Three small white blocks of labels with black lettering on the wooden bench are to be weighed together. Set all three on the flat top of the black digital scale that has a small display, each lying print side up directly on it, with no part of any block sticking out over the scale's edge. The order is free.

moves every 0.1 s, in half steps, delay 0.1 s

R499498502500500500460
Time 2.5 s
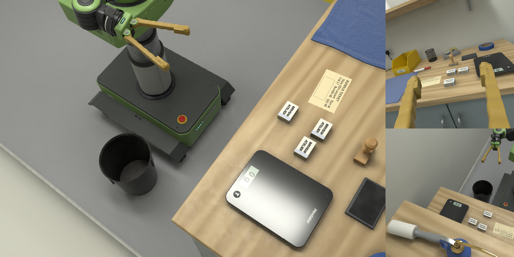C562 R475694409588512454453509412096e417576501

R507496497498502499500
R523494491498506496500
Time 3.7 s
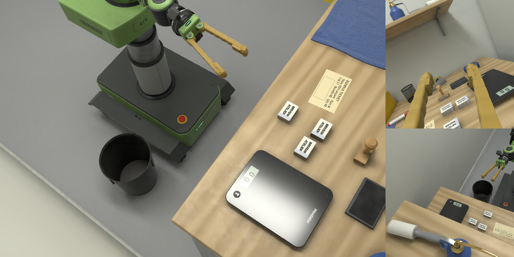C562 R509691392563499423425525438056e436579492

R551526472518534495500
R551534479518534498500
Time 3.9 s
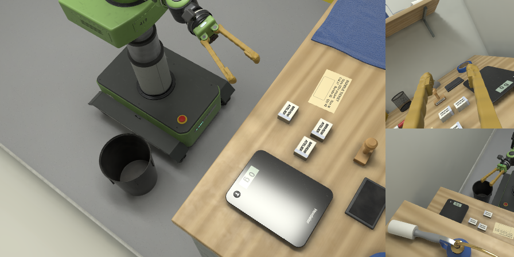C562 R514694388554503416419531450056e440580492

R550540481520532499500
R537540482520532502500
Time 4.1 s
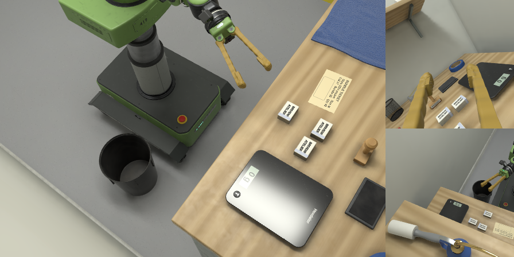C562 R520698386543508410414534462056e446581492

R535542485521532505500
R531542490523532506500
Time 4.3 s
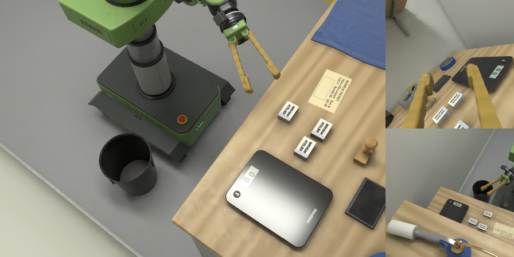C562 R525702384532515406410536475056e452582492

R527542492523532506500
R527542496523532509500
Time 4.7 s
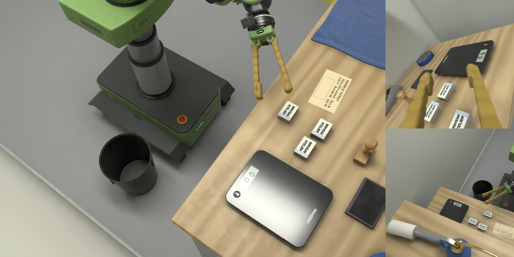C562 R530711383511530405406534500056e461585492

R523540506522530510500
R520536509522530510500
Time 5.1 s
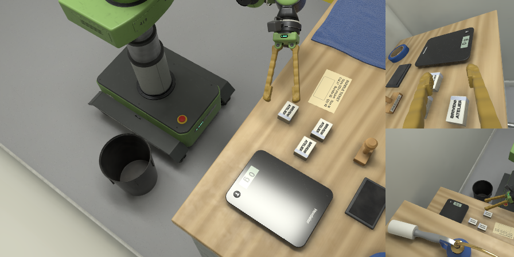C562 R536721384484546413407523529056e470590491

R526532515521530515500
R525526517520526514500
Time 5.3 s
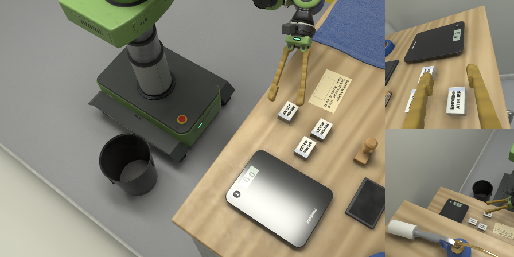C562 R539725385472552419410515541056e476593489

R524522514519524511500
R520516514515520510500
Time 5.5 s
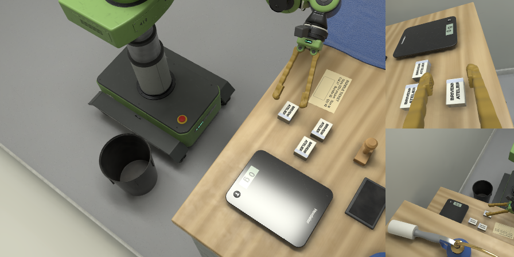C562 R542728387462556426414507550056e481597487

R515510510510514507500
R507504507505508503500
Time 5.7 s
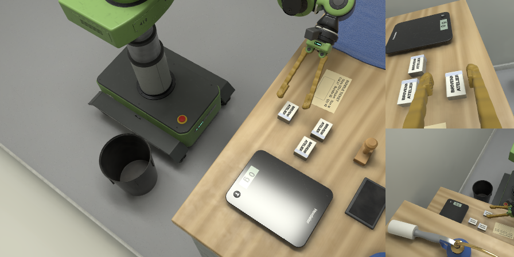C562 R544730388455558432417501556056e485600485

hold
hold
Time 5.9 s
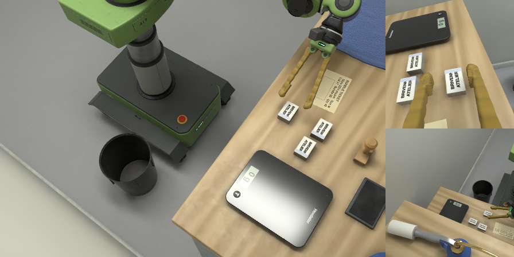C562 R545730389453558434419500558056e487602485

hold
hold
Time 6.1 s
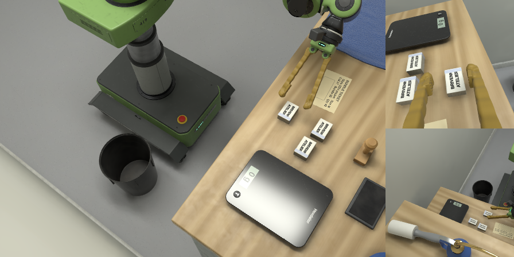C562 R545730389453558434419500558056e487602485

hold
R499496502
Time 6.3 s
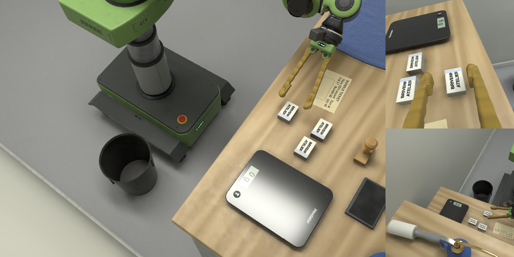C562 R545730388453558434419500558056e487602485

hold
hold
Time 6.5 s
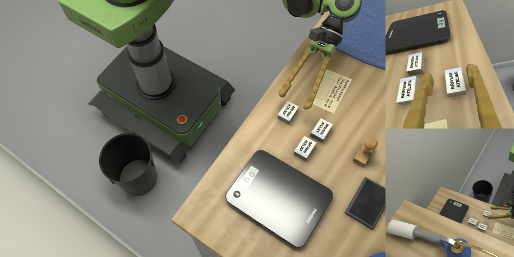C562 R545730388453558434419500558056e487602485

R496500499
R489510495
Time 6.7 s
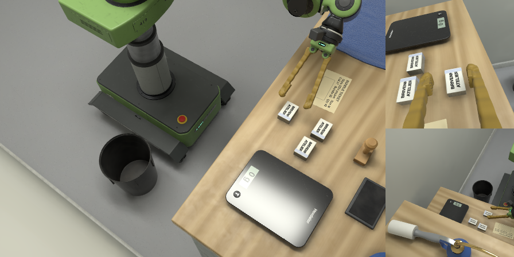C562 R545730389453558434419500558056e487602485

R480524491
R479534488
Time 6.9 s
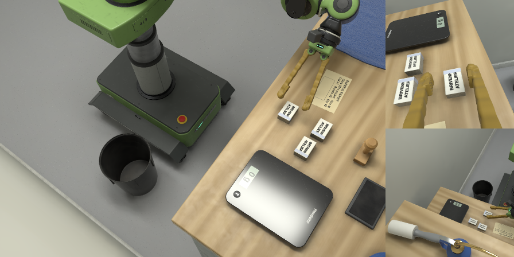C562 R544732388453558434419500558056e487602484

R484536489503502499500
R490530493
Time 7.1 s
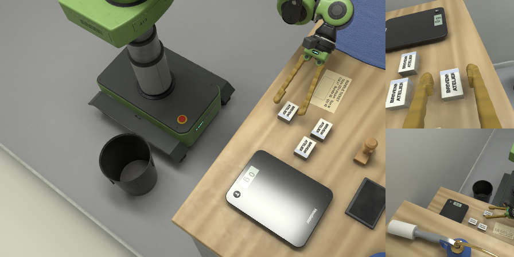C562 R542736386453558434419500558056e488603482

R493520495500500500500
R496508499
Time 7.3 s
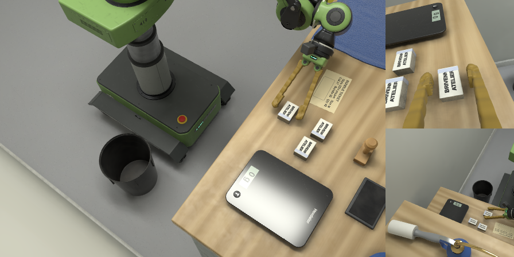C562 R541739385452559435419499559056e489605481

hold
hold
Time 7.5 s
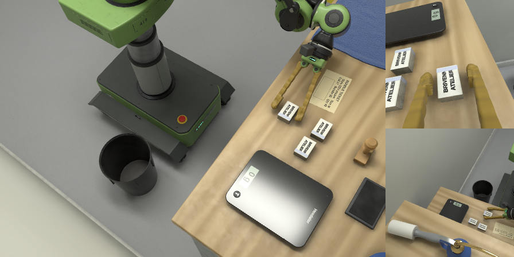C562 R541740385453559434419500558056e490606480

hold
hold
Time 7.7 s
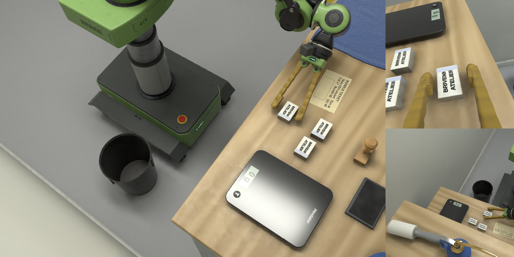C562 R541740385453559435419500558056e490606480

R497498501500500500460
R497498501500500500460
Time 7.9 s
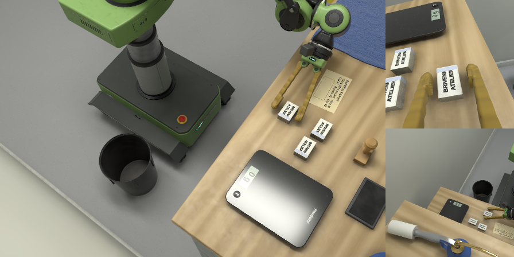C562 R541740385453559435419499558056e490606480

R500498500500500500460
hold
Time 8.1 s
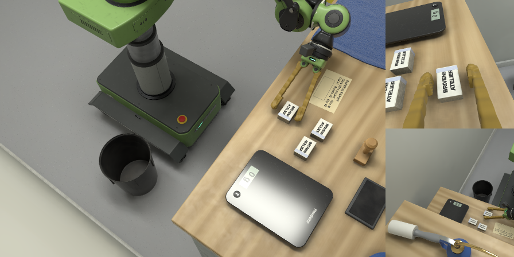C562 R540740385453559435419499558055e490606480

R499498502500500500460
R497498501500500500460
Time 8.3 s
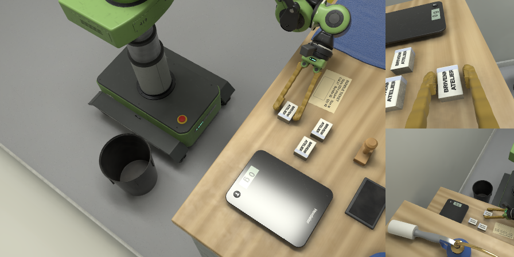C562 R541740385452559435419499558040e490606480

R499498502500500500464
hold
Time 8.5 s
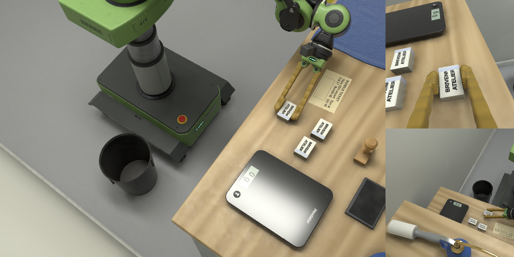C562 R541740385452559435419499558035e490606480

hold
hold
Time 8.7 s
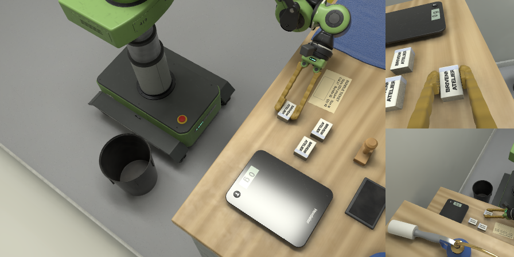C562 R541740385452559435419499558031e490606480

R497490501
R497474501
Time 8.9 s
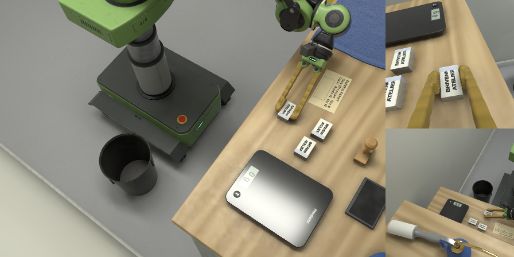C562 R541740385452559435419499558031e490606480

R496454492
R492438480
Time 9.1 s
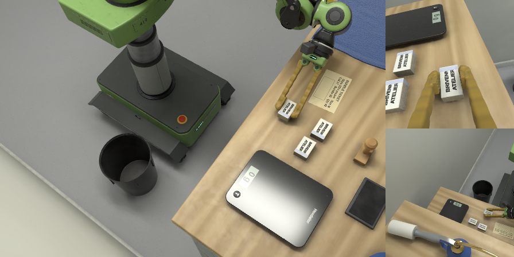C562 R541737385452559435419499558030e489605481

R485438455498500499500
R475452430
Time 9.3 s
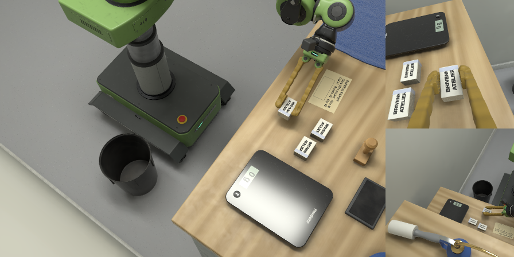C562 R540730382452559435419499559030e485602482

R472470410
R469484404
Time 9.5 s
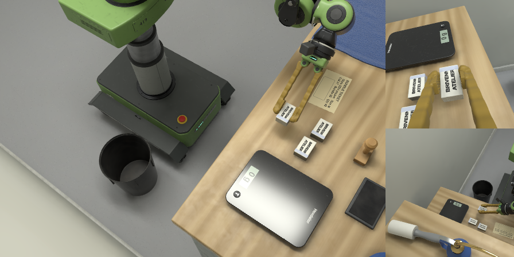C562 R537726373452559435419499559030e482600480

R467494402
R466498401
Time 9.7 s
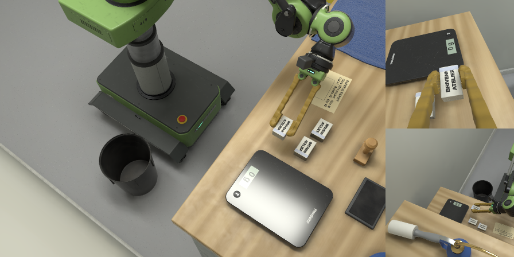C562 R534725363452559435419499559030e480601476

R467498400
R467498402
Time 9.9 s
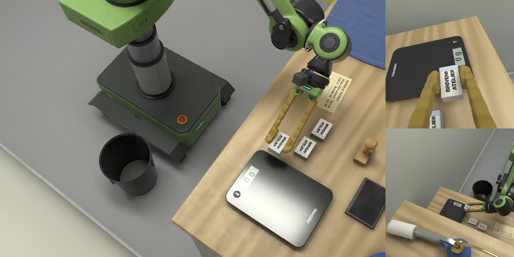C562 R530725352452559435419499559030e479603471

R467500402
R467500402
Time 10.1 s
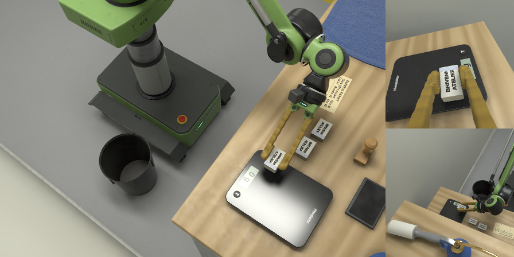C562 R527725341452559435419499559030e478605466

R470504409
R474514421
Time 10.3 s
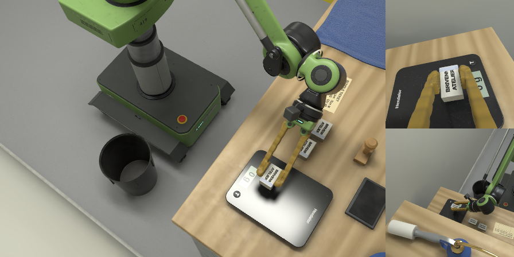C562 R523725331452559435419499559030e477608461

R481522446
R489524470
